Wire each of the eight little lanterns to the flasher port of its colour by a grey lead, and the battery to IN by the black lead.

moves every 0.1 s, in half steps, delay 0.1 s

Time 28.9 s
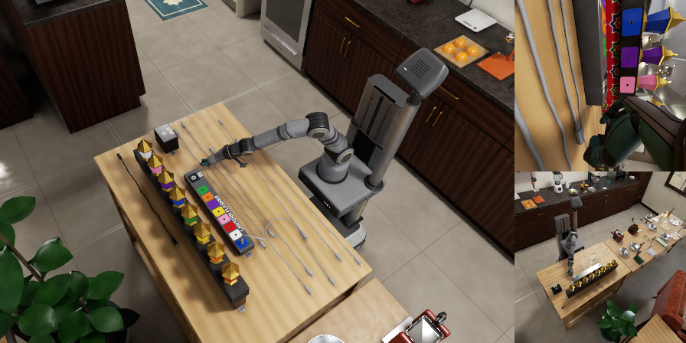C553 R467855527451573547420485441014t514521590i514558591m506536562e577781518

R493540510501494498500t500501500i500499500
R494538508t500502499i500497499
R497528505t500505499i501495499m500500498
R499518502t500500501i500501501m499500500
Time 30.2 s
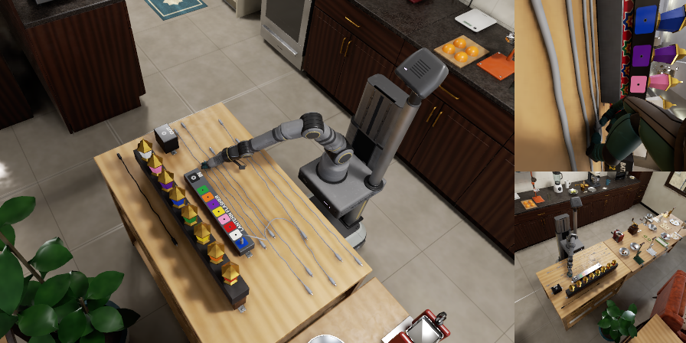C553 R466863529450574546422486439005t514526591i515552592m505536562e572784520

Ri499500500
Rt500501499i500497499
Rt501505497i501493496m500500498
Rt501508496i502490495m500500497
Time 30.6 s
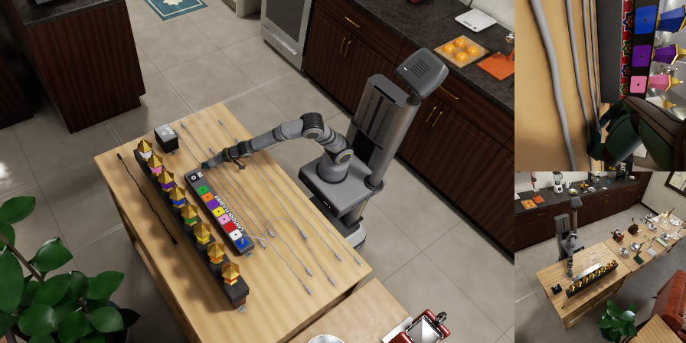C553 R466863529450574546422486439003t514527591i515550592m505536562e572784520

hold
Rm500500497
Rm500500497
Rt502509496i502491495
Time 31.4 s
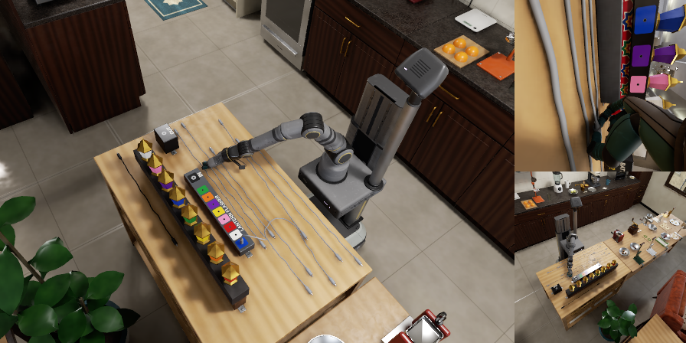C553 R466863529450574546422485439002t514527590i517548592m506536556e572784520

R499474497
R502450492495498497500
R505428485492498494500
R510406476487498487500t501509496i500490495m500501499
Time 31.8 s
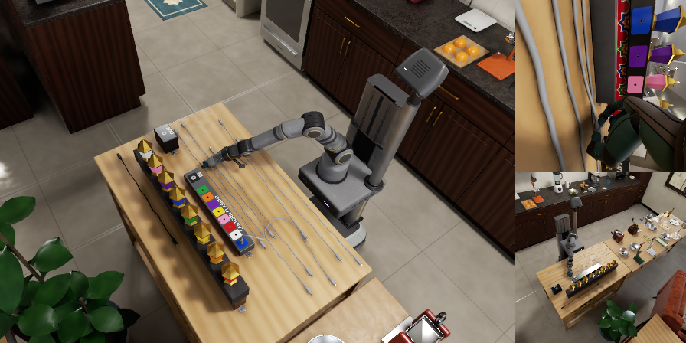C553 R466860528451574545422486439002t515527590i518548592m506536554e573782521

R513388469486498484500
R515376461480498481500
R519378452478498478500
R525396436472496475500
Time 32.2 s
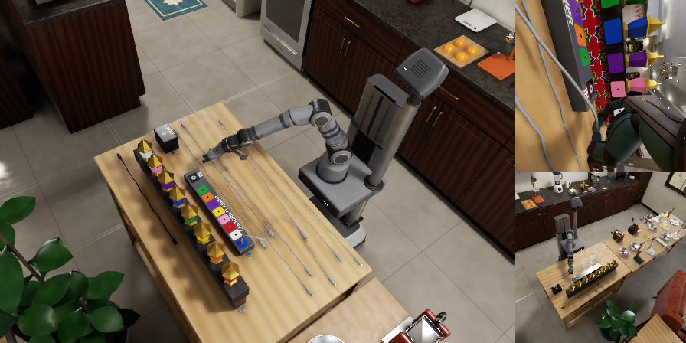C553 R469843524457581538422487439002t514527590i519547592m506537553e580777532

R530422426469494472500
R534454418467494468500
R534480414467494468500
R534500414465494467500
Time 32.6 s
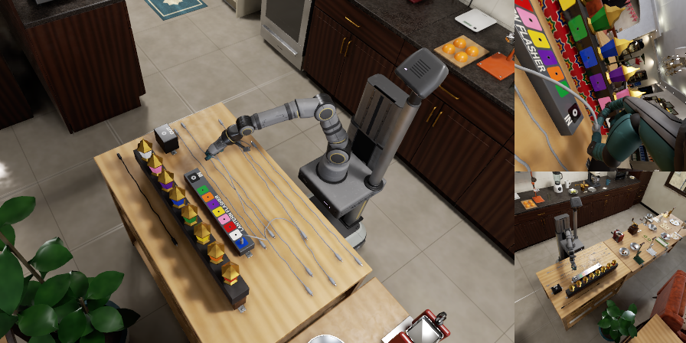C553 R474828512469592523421489440002t514527590i519547592m506537553e583775537

R534508414467494468500
R534512414467494468500
R534512414467496468500
R534512414467496468500
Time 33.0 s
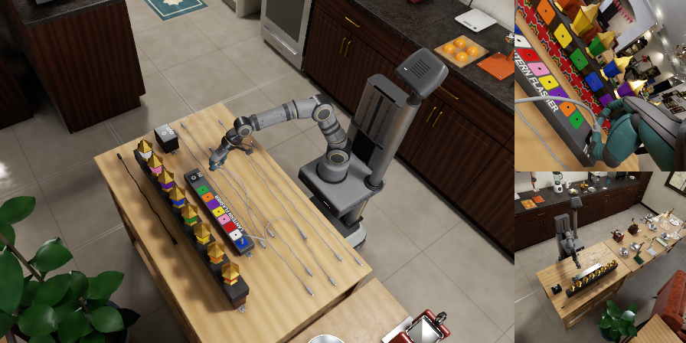C553 R480829497487599504421492439002t514527590i519547592m506537553e580777537

R533512416467496468500
R533512416467494468500t503510496
R533514416467494468500
R534514414467496468500
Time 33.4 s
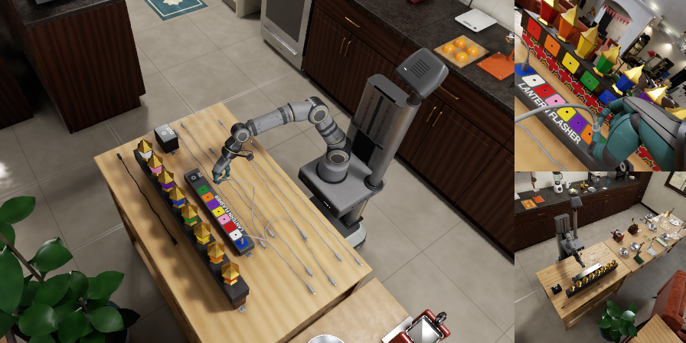C553 R487831482506599484421495438002t514527590i519547592m506537553e575780536

R535516415467496468500
R535514415465496467500
R535514415465496467500
R534514414467496468500
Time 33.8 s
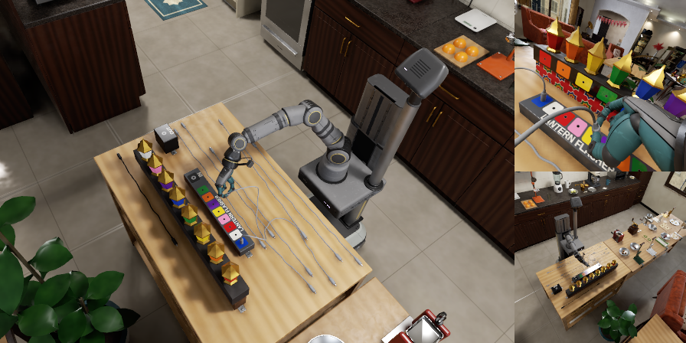C553 R493833467525591466422498437002t514527591i519547592m506537553e570783536

R534516414466496470500
R529524414469496472500
R525532414472496475500
R515540420478496480500
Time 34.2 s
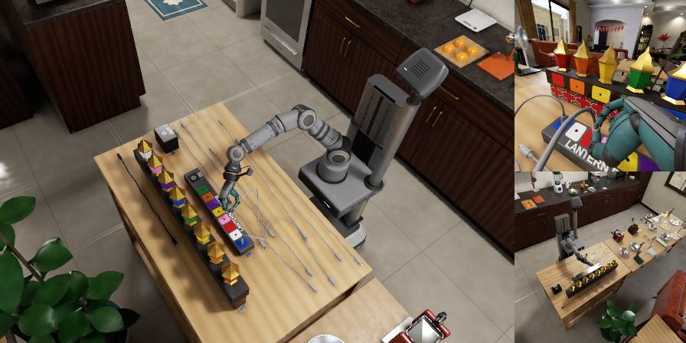C553 R499835453539579452423499436002t514527591i519547592m506537553e564789534

R509544428483498485500
R502540445489498490500
R501534458492500494500
R499524475
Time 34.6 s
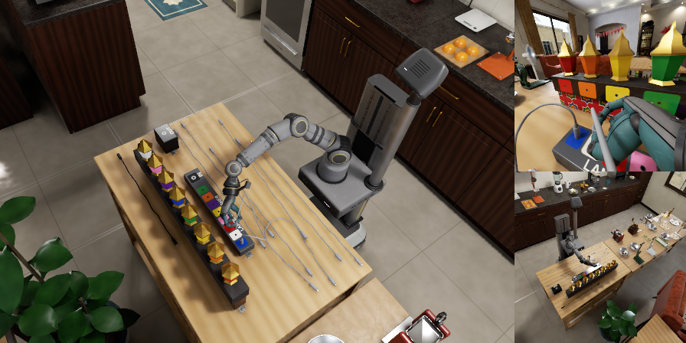C553 R502841440549567444425500434002t514527591i519547592m506537553e558797530

R498516486
hold
hold
hold
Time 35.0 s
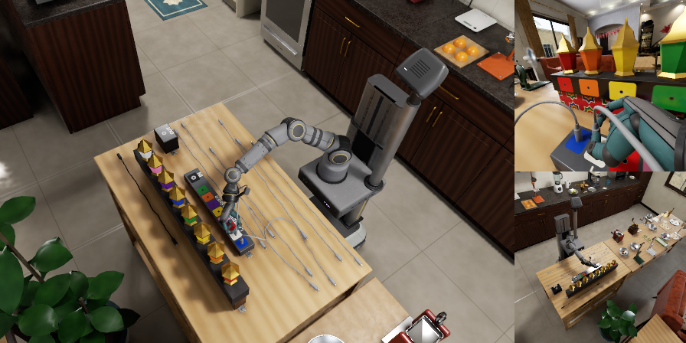C553 R502845435550564442425500434002t514527591i519547593m506537553e556800529

hold
hold
Rt503510495i498490493
hold
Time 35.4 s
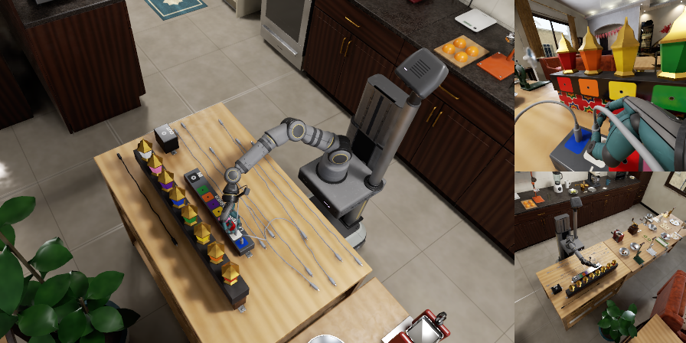C553 R502846435550565442425500434002t514527591i519547593m506537553e556800529

hold
R500500500504500500500t503509496
R500502500506500501500t503506497i494495496
R502502501510500503500t502504498i494496497
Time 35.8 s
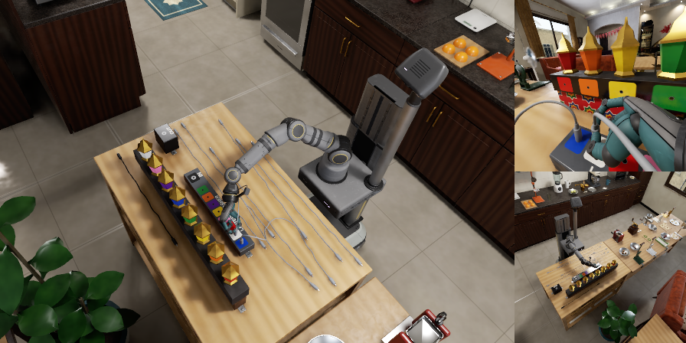C553 R502846435550565443425500434002t515527591i523546592m506537553e556799529

R501502503510500503500
R501502503511500501500i499496498
R499504502511500501500t501506498i500496498
R500506500
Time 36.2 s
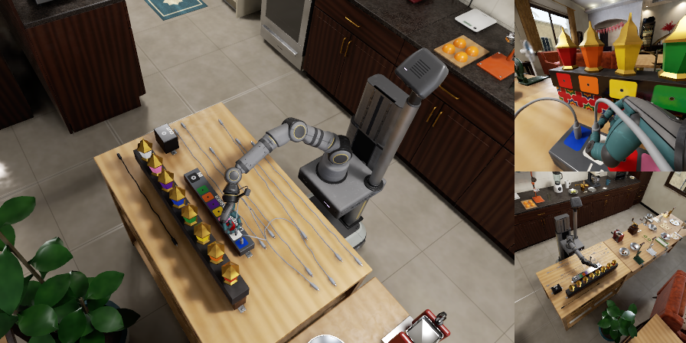C553 R502846435550569447425503434003t516526591i516547592m506537553e557798527

R499508502506500501500t500506497
R502508501
R502510501i501495497
R500508500t500506497
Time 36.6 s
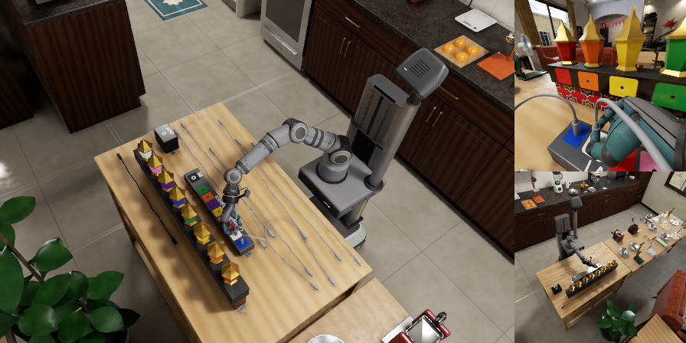C553 R502848436549571449425505434003t516527591i516547592m506537553e557798525

R499508502
R500506500t500507497i501494497
Rt500508496i501493496
Rt500509496i501492496
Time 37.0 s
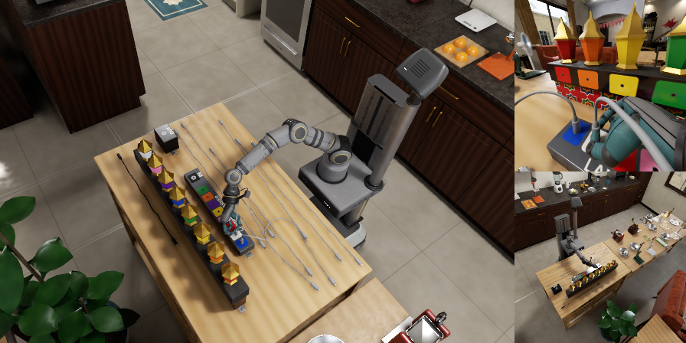C553 R502849436549571449425506434003t516527590i516548592m506537553e557798525

Rt500510495i501491495
R500502500
hold
R500502500499500502500t502515492i502486491m500500501
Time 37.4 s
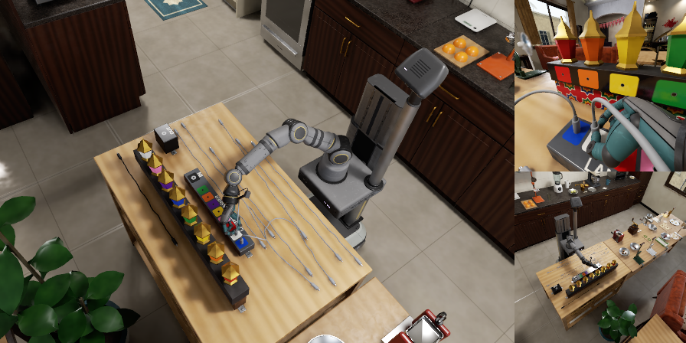C553 R502849436549571450425506434003t515527590i517548592m506537553e557798525

R500502500496500504500t503523485i504479483
R500502500495500506500t504527481i505476479
hold
Rt504528480i506476478m500500499
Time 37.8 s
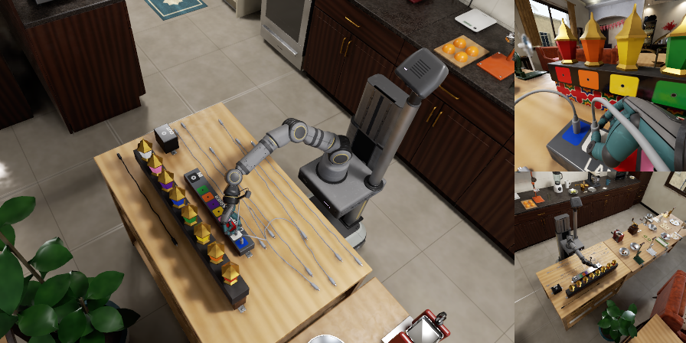C553 R502849435548571448425503434003t515527590i516547592m505537554e557798526

R500506500498500504500t504528479
R500508500496500504500
R500512500495500506500
R498514499495500506500
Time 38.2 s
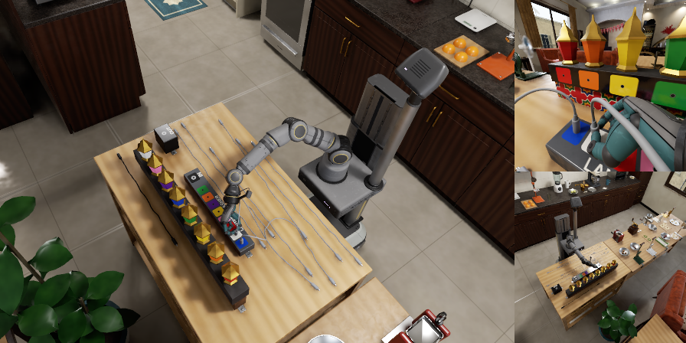C553 R502849436546571447425500434002t515528591i516547592m506537553e557798527

R498516499
R498518499
R498518499
R498522499
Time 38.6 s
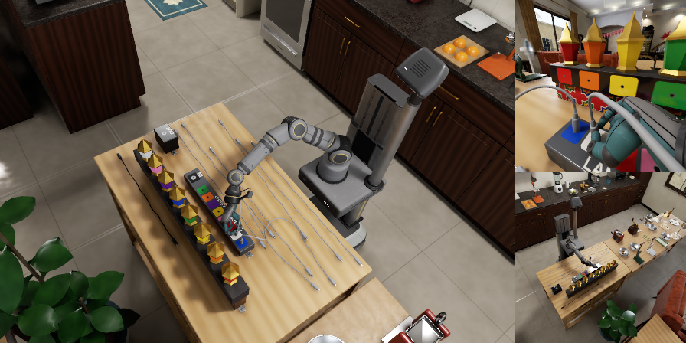C553 R502850436544571445425496434002t515528591i516547592m506537553e557798529

R502522496
R505512494t504522483i505479483
hold
hold
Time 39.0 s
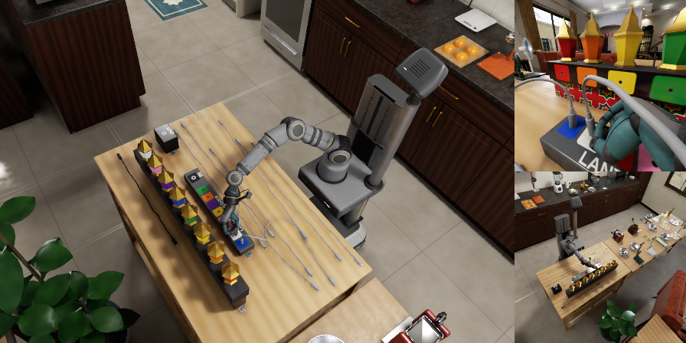C553 R501852436544571445424497435000t515534588i517542589m506537553e556800529

Rt504524482i505479481
Ri506478480
hold
Rt505524481
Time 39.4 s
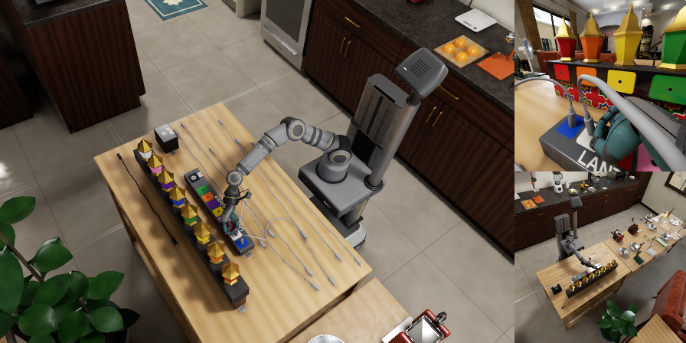C553 R501853437544571445424497435000t515534589i517541590m506537553e556800529

Rt505525480
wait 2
R508504493t504522483i505481483m500500501
R507502495t502514492i502488492m500498503
R505500494t500499500i499504500m500499506
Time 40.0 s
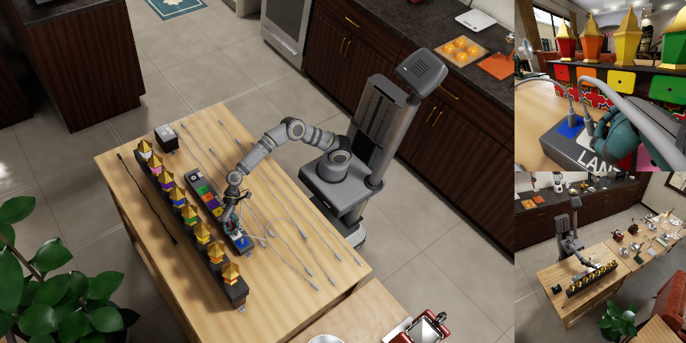C553 R501853437544571445424497435000t515534589i516541590m506537553e556800529

R508496493t500490502i498514501
R506494492t500489501m500500505
Rt501489502
Rt501490502m500501504
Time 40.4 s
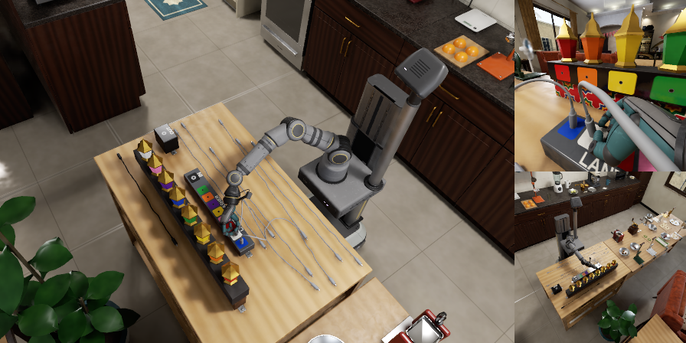C553 R501852436544571445425497434001t513530589i515552591m506536559e556799529

R500498500500500500500t500496501
Rt500499500
Rt500502500
hold
hold
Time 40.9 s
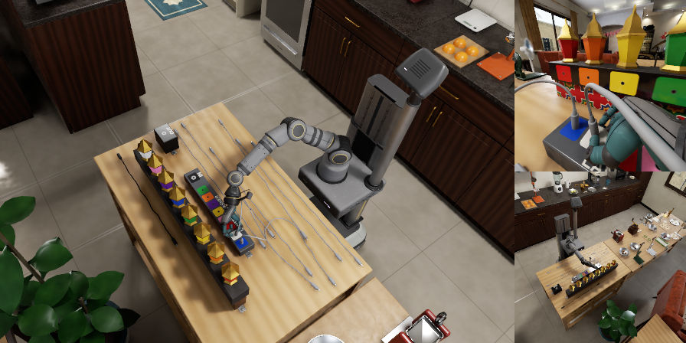C553 R502852436545571446425497434012t514522591i514555591m506537563e556799529

hold
R503496499
R504492496
R507488495
R507488495
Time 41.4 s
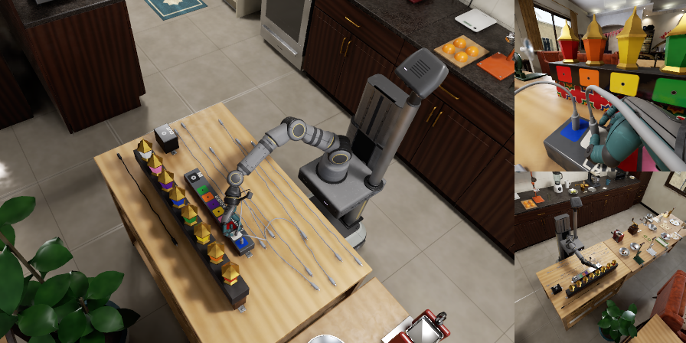C553 R502851435545571446425497434010t514523591i514555591m506537563e556799529

hold
hold
R500498500
Rt500502500i500497500
Rt500504500i500495500
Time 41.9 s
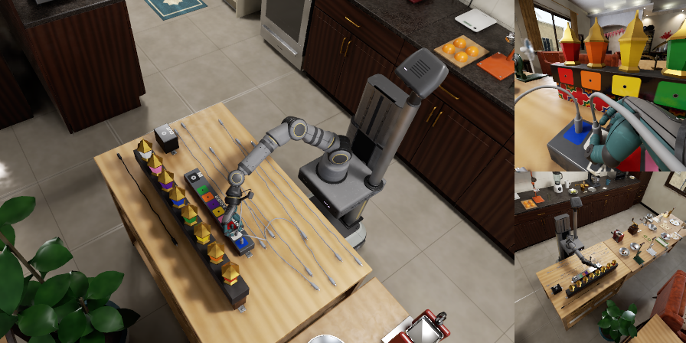C553 R503850435545571446425497434010t514523591i514555591m506537563e557798529

hold
Rt500503500i501495500
Rt500498500i501495500
Ri501495500
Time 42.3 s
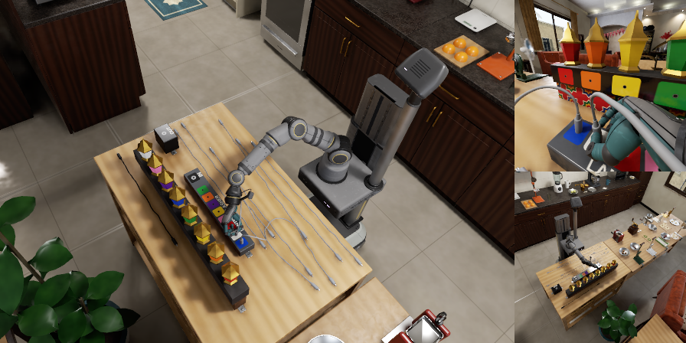C553 R503850435545571446425497434004t515526591i515550592m506537563e557798529

Rt500499499i500500499
Rt500504498i500498498m500500499
Rt500506498i500497498m500500497
Rt500504499i500497499
Ri501496499m500500497
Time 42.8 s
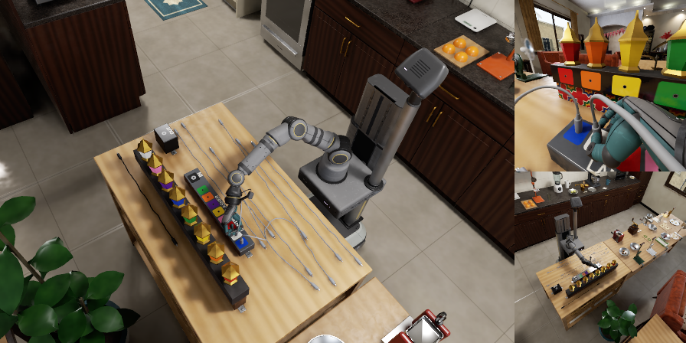C553 R503850435545571446425497434004t514526590i515548591m506537561e557798529

Rt501504498m500500497
Rt501505498i501495498
Rm500500497
hold
Rm500500497
Rt501506498i501494497
Rm500500498
Rm500501498
